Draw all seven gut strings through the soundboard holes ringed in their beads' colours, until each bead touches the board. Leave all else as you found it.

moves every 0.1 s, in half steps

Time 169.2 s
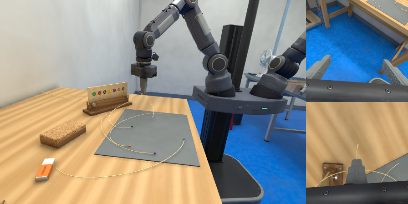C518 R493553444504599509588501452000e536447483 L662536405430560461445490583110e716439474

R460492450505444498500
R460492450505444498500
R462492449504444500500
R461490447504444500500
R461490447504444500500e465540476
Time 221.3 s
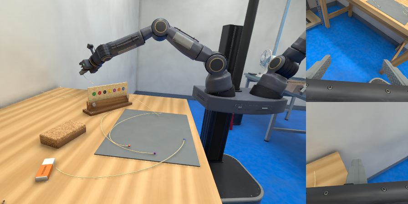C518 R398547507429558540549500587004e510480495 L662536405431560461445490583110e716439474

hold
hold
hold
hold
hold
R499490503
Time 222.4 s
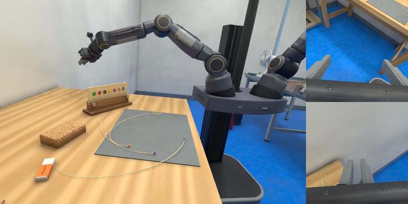C518 R401531507435559548559501581015e512475494 L662536405431560461445490583110e716439474

R578466443493546494500
R585476435493550494500
R587480435493550494500
R589482434490552493500
R590486433489552494500e497510460
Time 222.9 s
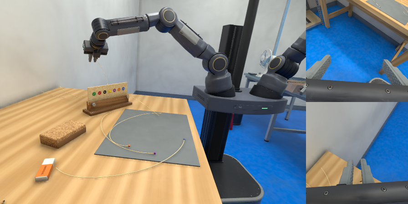C518 R423525489464566566589502546015e515469481 L662536405431561461445490583110e716439474

R592492432487554495500e497512464
R593498434485552496500e497510464
R592502432483552497500e499508470
R592508432482554499500
R592514432480552500500
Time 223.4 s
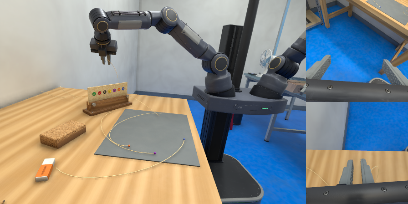C518 R448526469498577564600504499015e515471473 L662536404431561461445490583110e716439474

R593520430478552501500
R592524432476552504500
R592530432475550507500
R589532434475550509500
R585536435476548511500e520468520
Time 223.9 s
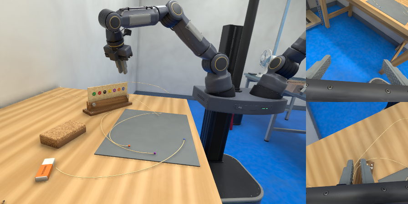C518 R471533450517589542589505454015e520464474 L662536404431561461445490583110e716439474

R585542435477548512500
R583544436477546517500
R581548437478544519500
R580550438478544519500
R574548440478542519500
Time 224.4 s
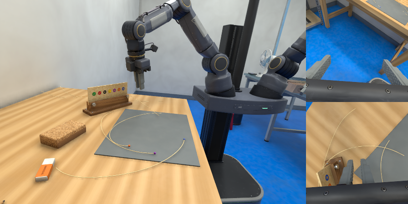C518 R493546433513598516562505421015e528454477 L662536404431561461445490583110e716439474

R572550441479542521500
R569552445480540520500
R559552456485532515500
R536550473491520509500
R515542489495508502500e482516495
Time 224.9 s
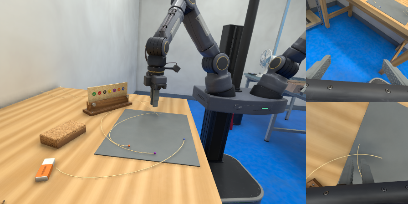C518 R507560421502600502537501407015e532451474 L662536404431561461445490583110e716439474

R504522498
hold
hold
R491506500
R481516497498498501500
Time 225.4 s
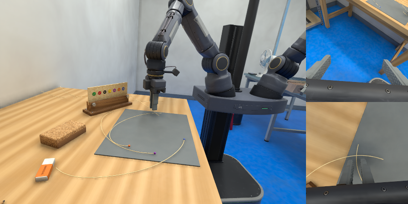C518 R505564420502600501537500407015e530453474 L662536404430560461445490583110e716439474

R484522498
R494520501
R500516500
R501508502
R501502502
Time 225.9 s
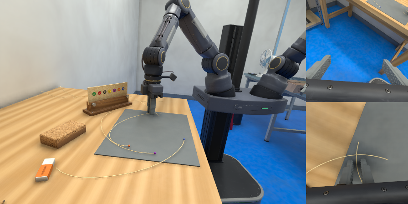C518 R504568420501600500537500407015e527456472 L662536404431560461445490583110e716439474

hold
hold
R501500502500500500485
hold
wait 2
R501500502
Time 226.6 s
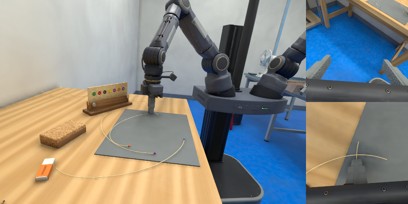C518 R504568420501600500537500407000e527456472 L662536404430560461445490583110e716439474

hold
R501486502
R501464502
R497446503500490500500
R494440505502476499500
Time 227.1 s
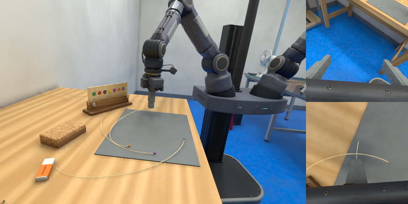C518 R503560420502600501543500410000e530453474 L662536404431560461445490583110e716439474

R486452508503464497500
R482472508503454497500
R478488510505446496500e484512509
R478492510505442496500e479516507
R478492510505444496500e483514506
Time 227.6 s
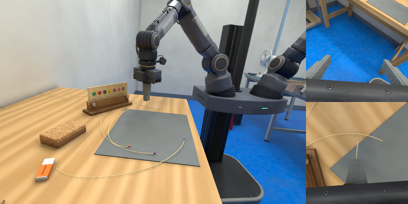C518 R498554422504600506579500439000e529453476 L662536404430560461445490583110e716439474

R478492510505444498500e486514502
R480492509506446499500e487512501
R477490508506444499500
R477490508506444499500
R477490508506444499500
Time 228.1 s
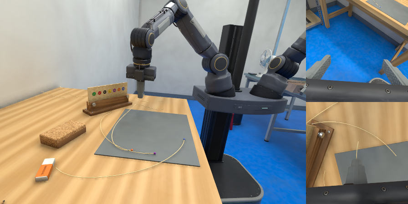C518 R491552424501599513599501487000e525457477 L662536404431561461445490583110e716439474

R479492507504444500500
R476492506504444500500
R476490506505444502500
R478490505505446502500e494506505
R476490506505446502500e495506509
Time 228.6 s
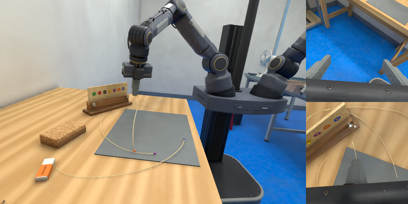C518 R485550425492598516592501539000e524458477 L662536404431561461445490583110e716439474

R474492510505448502500e497504508
R470492516503458503500e498502510
R467494524503478501500
R475498522501492502500
R489498514
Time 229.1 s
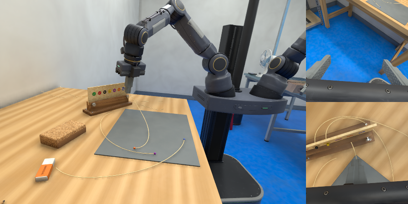C518 R477549429487598516579500562000e523459480 L662536404431561461445490583110e716439474

hold
hold
hold
hold
hold
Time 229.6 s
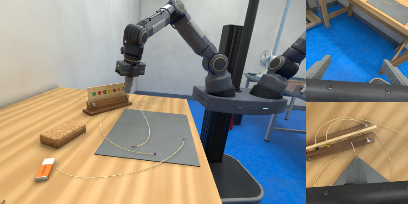C518 R477549430486598516579501562000e523459480 L662536404431561461445490583110e716439474

hold
hold
hold
hold
R499504503
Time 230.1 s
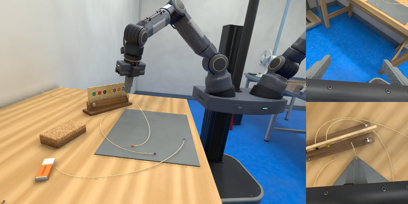C518 R477549430486598516579501562000e523459480 L662536404431561461445490583110e716439474

R495510504
R494512507
R496508506
hold
R501500502
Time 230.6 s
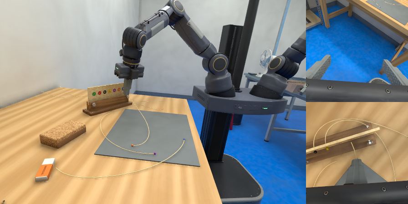C518 R476552430487598516579501562000e522460480 L662536404431561461445490583110e716439474

hold
hold
hold
R498496505
R497496508
R495496509
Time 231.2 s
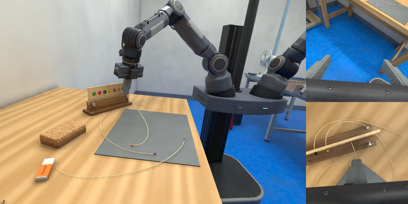C518 R475552431487598516579501562000e522460480 L662536404431561461445490583110e716439474

R497496508
R496496506
R496496506
hold
hold
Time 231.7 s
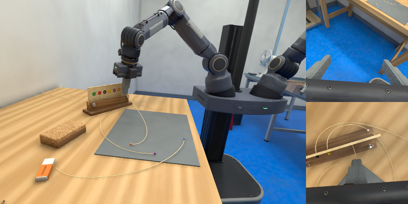C518 R474551432487598516579501562000e522460481 L662536404431561461445490583110e716439474

R501498502
hold
hold
hold
hold
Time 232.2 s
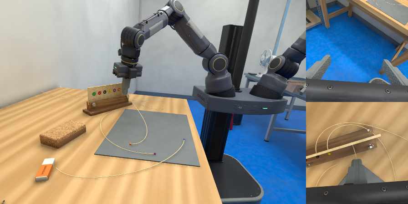C518 R474551432486598516579501562000e522460481 L662536404431561461445490583110e716439474

R492496510
R481492517
R480492520
R482492519
R491496513
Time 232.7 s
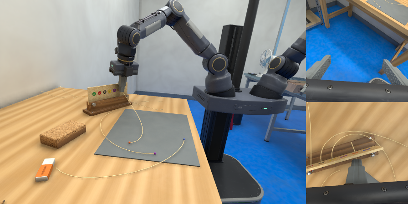C518 R469550436487598516579501562000e522460482 L662536404431561461445490583110e716439474

hold
hold
hold
hold
hold
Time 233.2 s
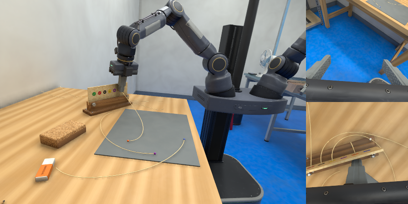C518 R469550436487598516579501562000e522460482 L662536404431561461445490583110e716439474

hold
hold
hold
hold
hold
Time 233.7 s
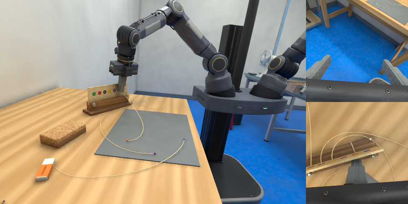C518 R469550436486598516579501562000e522460482 L662536404431561461445490583110e716439474

hold
hold
R501496502500500500520
hold
hold
hold
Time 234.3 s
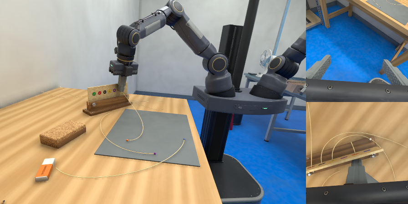C518 R469550436487598516579501562005e522460482 L662536404431561461445490583110e716439474

hold
hold
hold
hold
R506490499500498500500
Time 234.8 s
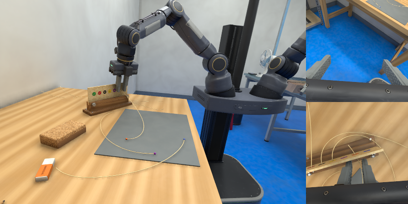C518 R469550436487598516579500562020e522460482 L662536404431561461445490583110e716439474

R511472495501494502500
R504452498503490503500
R490440511504484505500
R472452530505480506500e512486517
R453482547507480506500
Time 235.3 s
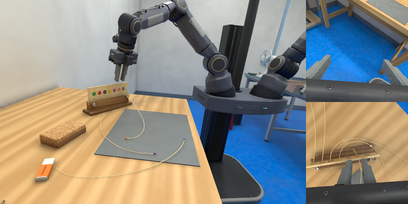C518 R466539439480596518569501572020e526456484 L662536404430560461445490583110e716439474

R456514544506486504500
R476532524503492503500
R493538510501494502500
R501536502
R503532501
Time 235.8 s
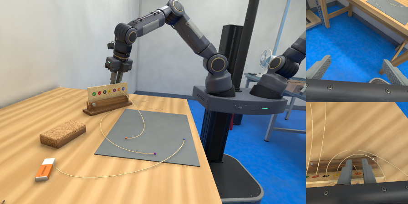C518 R461548444478596519564500576020e523459486 L662536405431561461445490583110e716439474

R503526501
R503516501
hold
R503500501
hold
hold
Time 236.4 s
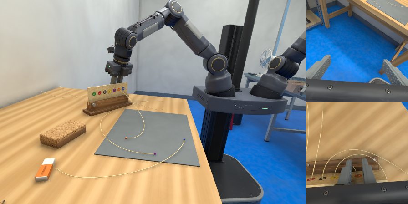C518 R461551444478596519565500576020e521461485 L662536405431561461445490583110e716439474

R501498502501500502480
hold
hold
hold
hold
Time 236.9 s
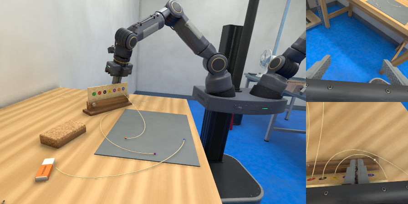C518 R461551444477595519565500576000e521461485 L662536405431561461445490583110e716439474

hold
R492494512501500502500
R475490527502498505500
R460488542506496508500
R451486553508496512500
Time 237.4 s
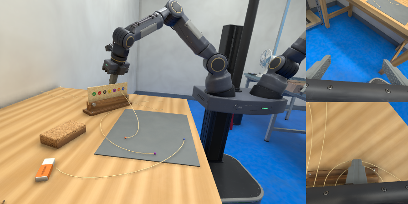C518 R454550450473594522563500578000e521461486 L662536405431561461445490583110e716439474

R445484562512496517500
R440484571514496522500e501498513
R441486573515494524500e500500515
R439488578518494525500
R439488578518494525500
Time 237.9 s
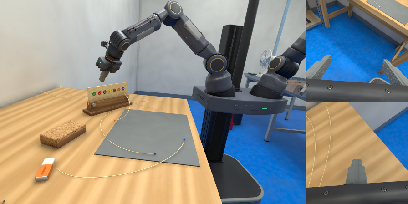C518 R437546470453582533559501581000e522460489 L662536405431561461445490583110e716439474

R440490575514494522500
R440492575513494520500
R439494574513494520500
R435496575513496518500e481524517
R438502572511496515500e479532521
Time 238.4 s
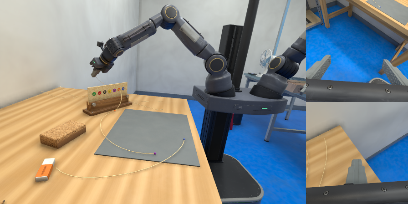C518 R420545490438568540555501584000e519464492 L662536405431560461445490583110e716439474

R440504571509496516500e479532516
R440504571509496516500e479536516
R446502561508498512500
R459502549506498508500
R475498531505498506500
